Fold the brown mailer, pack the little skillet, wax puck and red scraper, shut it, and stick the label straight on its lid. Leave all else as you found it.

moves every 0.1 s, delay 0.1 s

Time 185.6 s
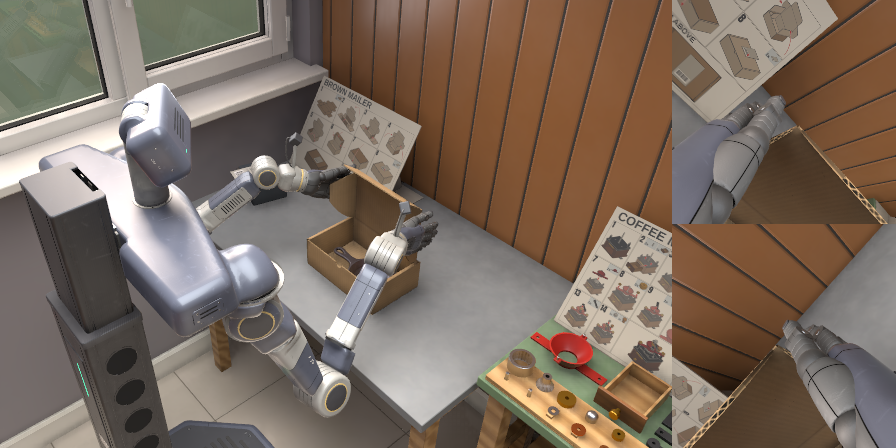C537 R542735571474517595591539518029t555604574i527643596m504653602r482645597l461622587e498768468 L520735596590516460469461413029t556396574i527357597m504347602r483358601l460377585e405765577

R501481508504508507500 L508482501492492497500
R501481509504507507500 L508482501493493497500
R499484509504505506500l499501497 L508485500494494498500
R495490510 L508491495496497499500
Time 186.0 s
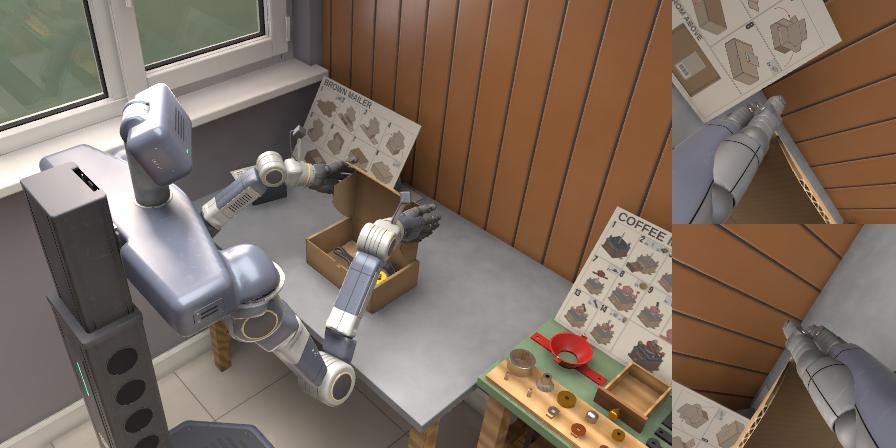C537 R544727574484510598588547510029t555604574i527643596m504653602r482645597l460624584e501766473 L523727597595510469477453415029t556396574i527357597m504347602r483357601l459375583e411762579

R489496509502500500500l500497501 L506496489500500498500
R483502501506499495500l500497502 L498502483505501494500r499498497l501503504
R478505493510499491500l500496503 L489506479508501489500r499499497
R476506490511498489500r500499501l500496503 L485507477509502487500r498499497
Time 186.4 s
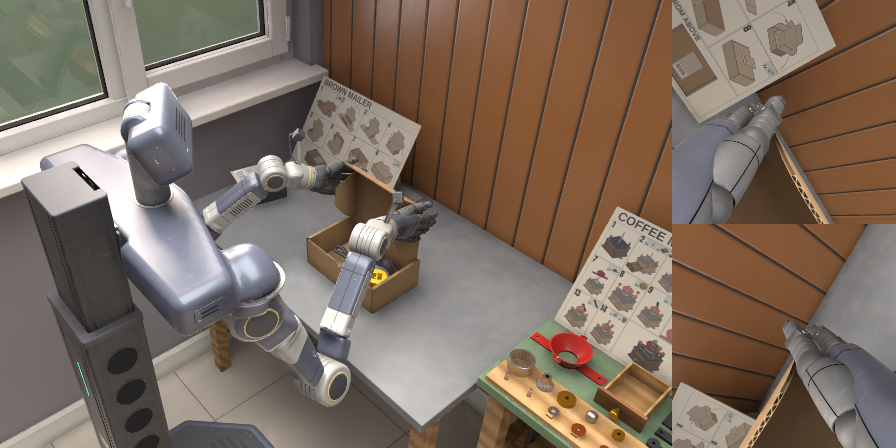C537 R540728573486505599591539511029t555604574i527643596m504653602r483645597l460628577e494770470 L522728594596505471475461411029t556396574i527357597m504347602r483355598l460374581e408767572

R477508489512498489500l500495506 L485508478510502487500r498499498l500505506
R478510490512498489500l500494507 L486510479509502487500r498500498l501506507
R478512490511498490500l500494508 L487511480509502488500r499500497
R478513490510497491500r499498503l499493509 L487513480508502489500l501506507
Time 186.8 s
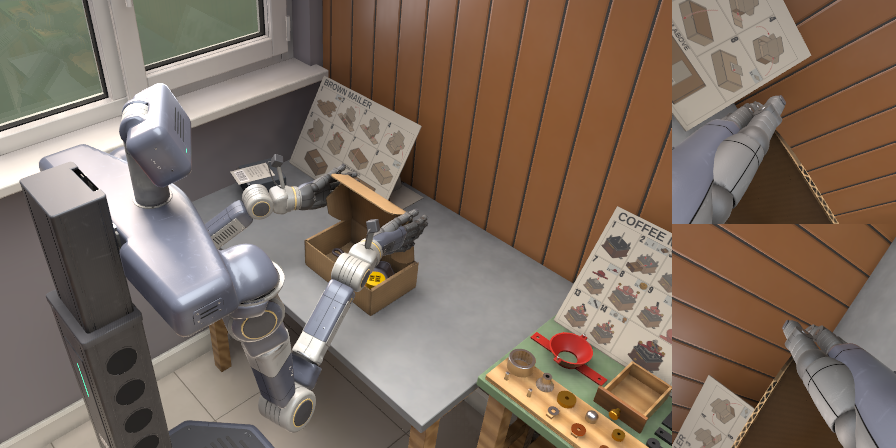C537 R532731567485493599597518516029t555604574i527643596m504653602r483645596l460628576e476775460 L514732587595493470470481407029t556396574i527357597m504347602r482354597l461374581e398775552

R479515491508497492500l499493510 L487514481507503491500r499500498
R481516492505496495500l498492510 L488515483505505494500r500501501l499509510
R483517492501493496500l498492510 L489515485504506498500r501502503
R485517493496489495500 L490515487506509503500r501502503l498510511
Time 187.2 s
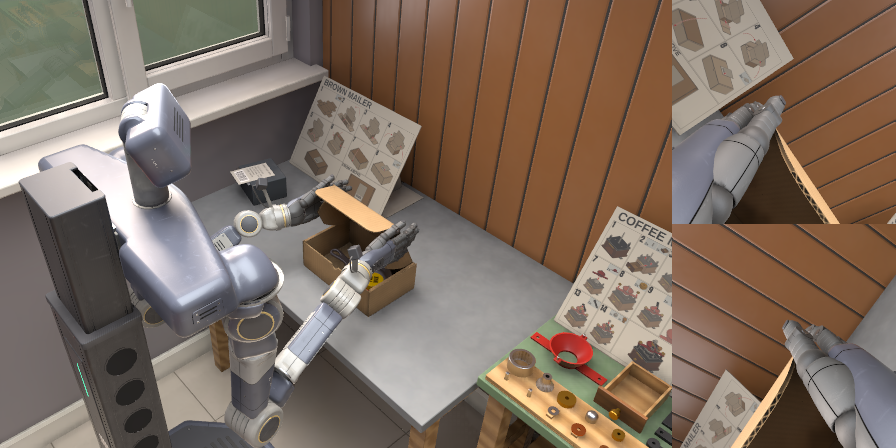C537 R526737561480490598598504520029t555604574i527643596m504653602r482644598l462626580e461775454 L508738581593490466465494406029t556396574i527357597m504347602r482356597l463375582e394775532

R486516494492487494500l496492509 L490515487508513507500l497509509
R487516494490487493500r500501500l496492509 L491515488510513509500r500500501l496509509
R488516494489488492500r500501499l495492509 L491515489510511510500r500499500l496509509
R488517496488490491500l496492509 L493516490511509510500r500499499
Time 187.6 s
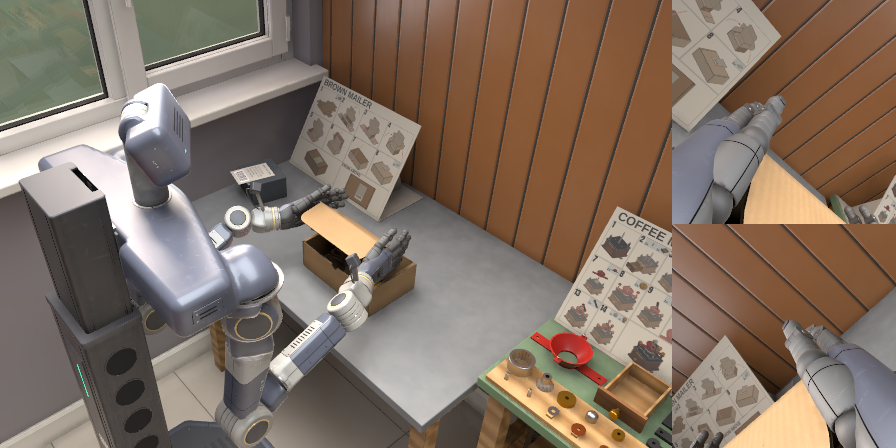C537 R521745556466510594594495534029t555604574i527643596m504653602r482644598l460624584e459775454 L503745578588509453452503412029t556396574i527357597m504347602r482356598l460378586e394775529

R489518497488493490500l497492509 L494518491513507510500r500499499
R490519497488494489500l499492508 L494518491513506511500l499505505
R491517497489494490500l500492508 L495517492512506510500l500505504
R494510499493495495500l500495505 L497510495507504506500l500502502
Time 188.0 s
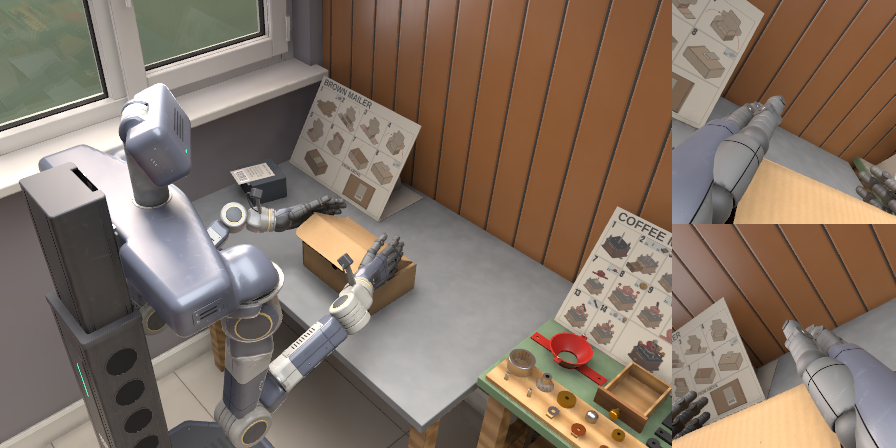C537 R518753554464533587590486542029t555604574i527643596m504653602r482645598l457619589e458775454 L500753575580533450444513418029t556396574i527357597m504347602r482355597l458382590e394775529

R496504501r500500499l500497502 L499504497l500501501
Rl500499501 Ll501502502
Rl501498501 Ll501500500
R497501501500499501500r500499501l501496503 Ll502500500
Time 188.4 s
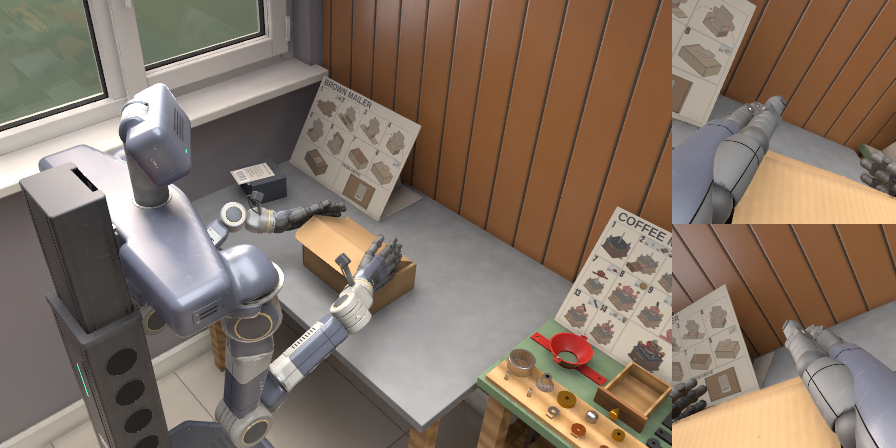C537 R518754554463535586589486544029t555604574i527643596m504653602r482645597l457620588e459775454 L499754574579535450443513419029t556396574i527357597m504347602r483355597l459381589e394775529

Rl502496503
Rl502498502 Ll502500500
Rr500499502l503498502 Lr499501501l501499499
R499500499l503498502 L497499501r499501502l501499499
R509496488r500499501l503499502 L487495513l501499499
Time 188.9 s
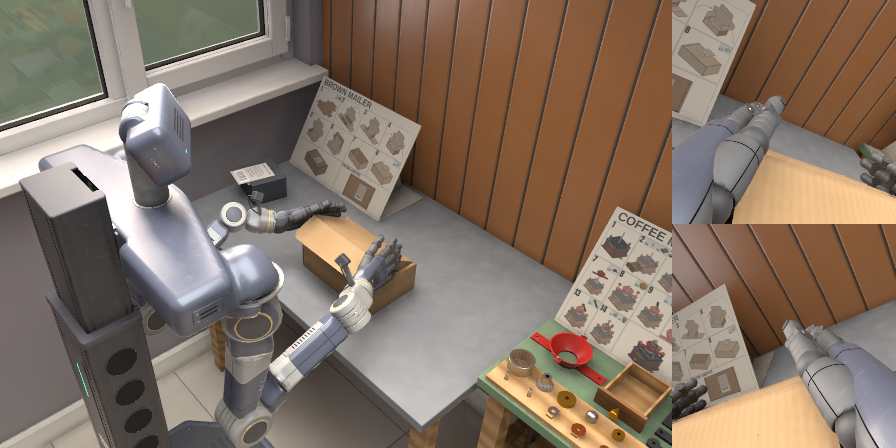C537 R518754553463535586589486544029t555604574i527643596m504653602r483645597l459619588e459775454 L499754574579535450443513419029t556396574i527357597m504347602r483354596l460379588e394775529

R519491477499499500500r499500501l503500501 L478491527501501500500r499502502l500498498
R521484476495499497500l500503497 L480490532505505502500
R518479482490498495500l499504496 L486492531509509504500r500500499e494499554
R512477491486498493500r500500499 L493493527511512504500e491495559
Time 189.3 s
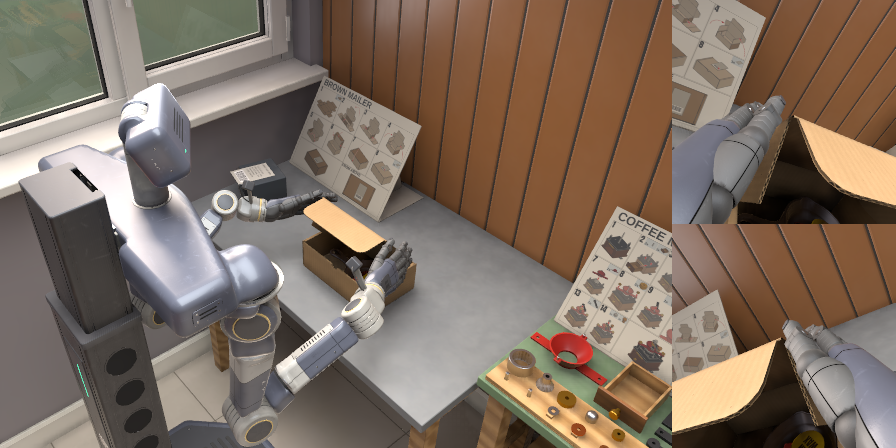C537 R525749545463541583588487546029t555604574i527643596m504653602r482645598l461620588e468776457 L492751585576539447438516423029t556396574i527357597m504347602r482356599l461378586e394775544

R505478498484498492500r500501499l499502498e551495505 L498496522512513505500
R502478502484498491500r500500499 L502496517513513505500
R502478502485498491500 L502496516513512504500
R501478503485498492500 L503496515513512504500
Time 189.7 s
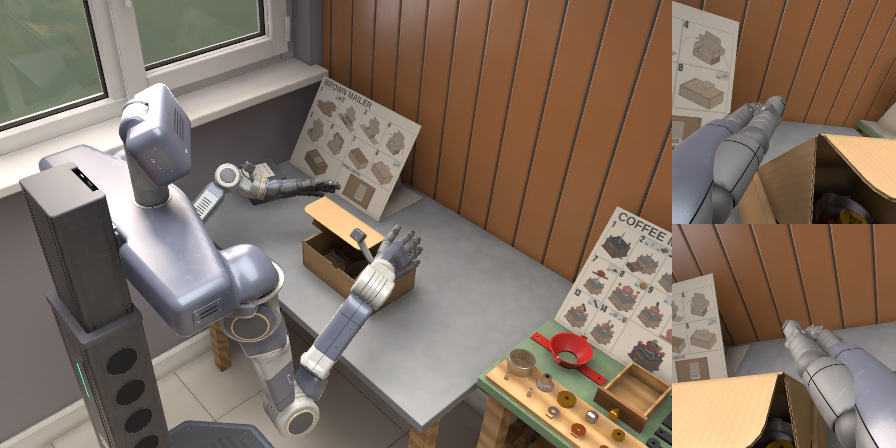C537 R529740544467564570585487551029t555604574i527643596m504653602r482645597l460623585e491772460 L491750595561555443423523441029t556396574i527357597m504347602r482356597l461377586e392770567

R501479503484498492500 L503497515513512505500
R501479503484498491500 L503497515513513505500
R501479503485498491500 L503497516513513504500
R501479502485498492500 L502497516512512504500
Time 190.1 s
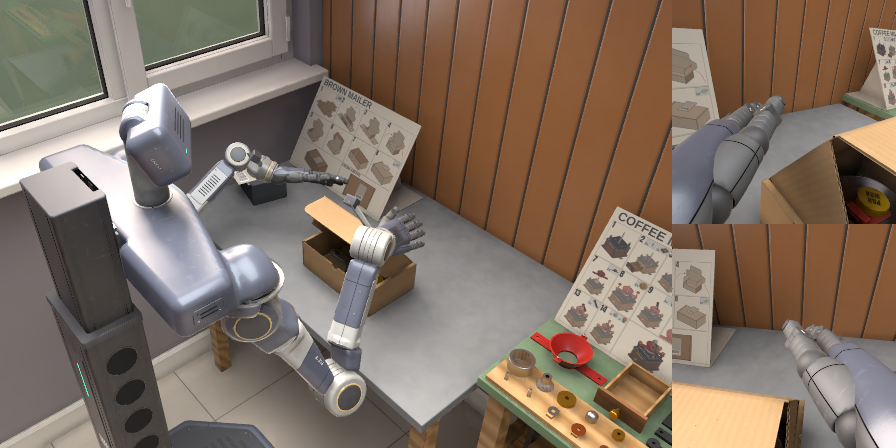C537 R530731545475582551582490556029t555604574i527643596m504653602r482645597l460623585e513759468 L492749602545570445411527463029t556396574i527357597m504347602r482356597l461377586e394761583

R501479503484498492500 L502497514512512505500
R501479503484498491500e535456515 L503497514513512505500
R501479504485498491500e533453509 L503497515513512505500
R500480505485498492500e528451509 L503497514513513504500
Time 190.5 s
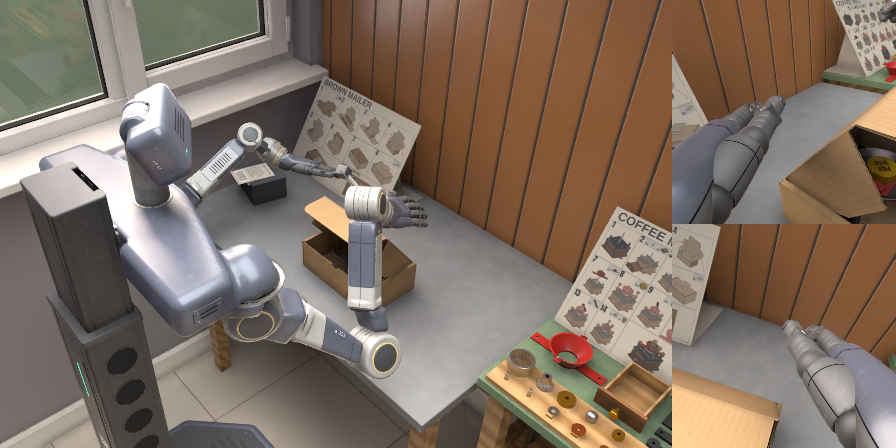C537 R531723545486595529579494561029t555604574i527643596m504653602r482645597l460623585e529739475 L493749610529583452404525486029t556396574i527357597m504347602r482356597l461377586e399750595

R497481507485498492500e521450513 L503497514513513504500
R492483514485498492500e515449517 L504497514513512505500
R486487523486498492500e510447520 L507499512513512505500
R479495532492499495500e503453521 L519503506510510504500
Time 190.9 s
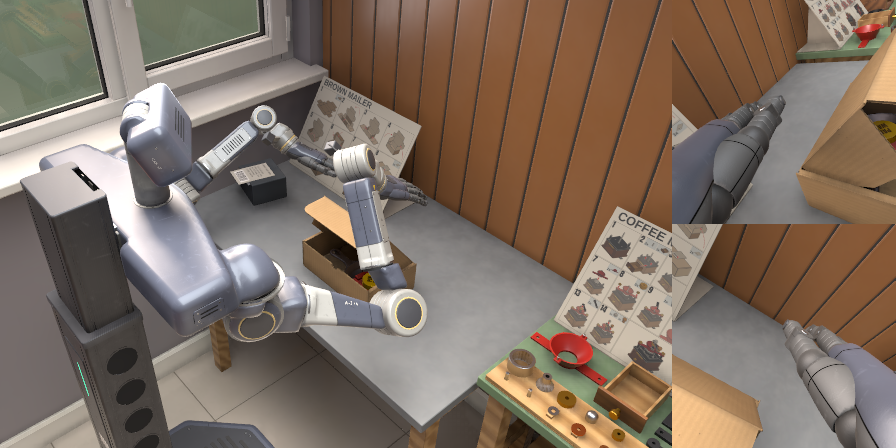C537 R529715550497600505577499564029t555604574i527643596m504653602r482645597l460623585e536716482 L494748617514593466402518510029t556396574i527357597m504347602r482356597l461377586e405739603

R473503538e498463520 L528506500507507502500
R471507540500500500500e495466520 L520504497505503501500
R472507537e491469522 L506501498e505497500
R481504522e494483513 Le501498500
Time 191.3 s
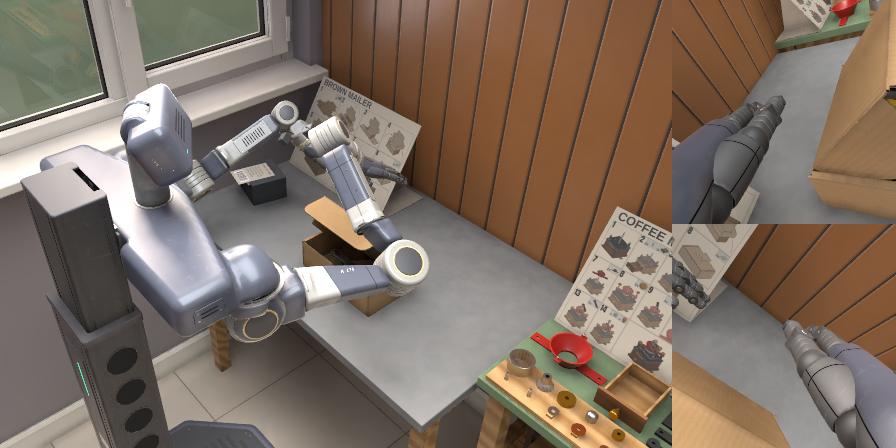C537 R518717567500600499577500564029t555604574i527643596m504653602r482645597l460623585e534700492 L503750618508596474403513520029t556396574i527357597m504347602r482356597l461377586e412734604

hold
R500500499
L501499498
hold
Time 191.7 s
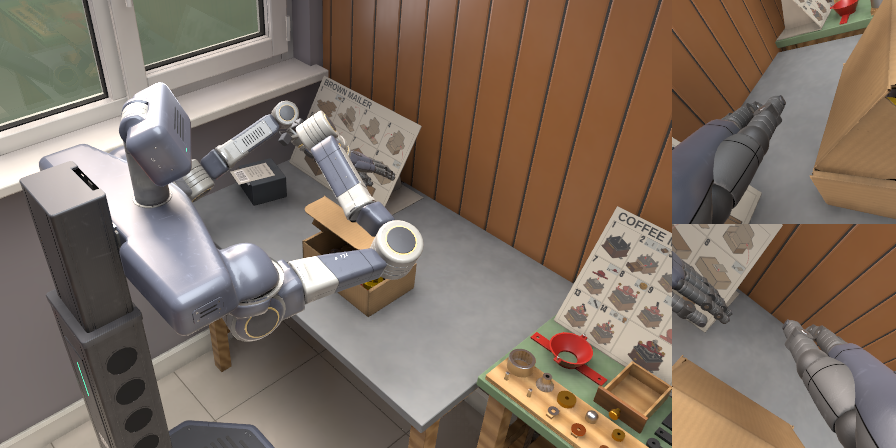C537 R515718571500600500577500564029t555604574i527643596m504653602r482645597l460623585e533698493 L503750618508596474403514520029t556396574i527357597m504347602r482356597l461377586e412734604

hold
hold
R499499499
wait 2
Ri500500501
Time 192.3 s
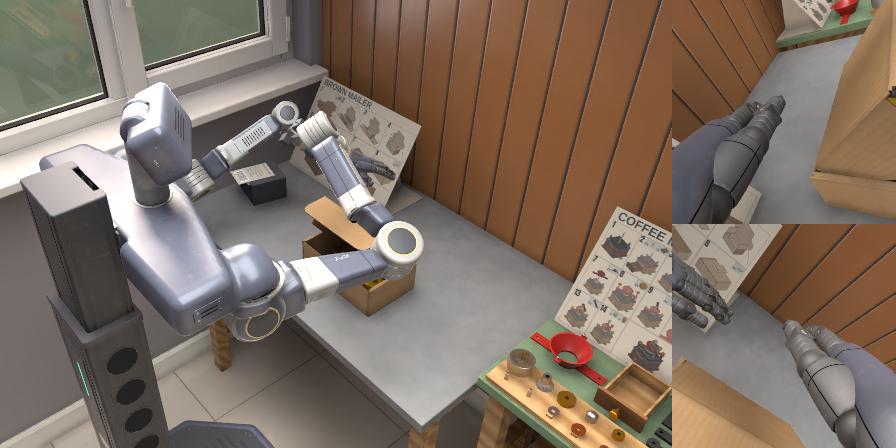C537 R515718571500600500577500564029t555604574i527643596m504653602r482645597l460623585e533698493 L503750618508596474403514520029t556396574i527357597m504347602r482356597l461377586e412734604

Rt511492505i499496506m500498503r500500501
Rt523467521i497487514m500487511r501495506l501499501
Rt514438538i495471522m500473518r503487512l503496505
Rt479416544i496470520m500463517r504473519l507490511
